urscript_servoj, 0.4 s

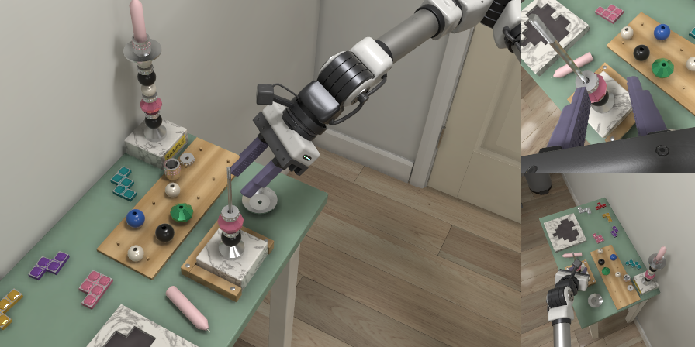R joints 58 101 -84 125 -98 45 28, 739 156 179, 50 54 -68, 74 -68 0, 38. Torso joints 557. Camera 447 782 977, 26 -61 -75, -92 -40 1
servoj([1.0207, 1.7584, -1.4607, 2.1794, -1.7115, 0.7862, 0.4873])
rq_move(167)
set_torso([0.557])

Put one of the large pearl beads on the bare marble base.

servoj([0.8888, 1.6951, -1.5220, 1.9253, -1.6223, 0.7648, 0.2508])
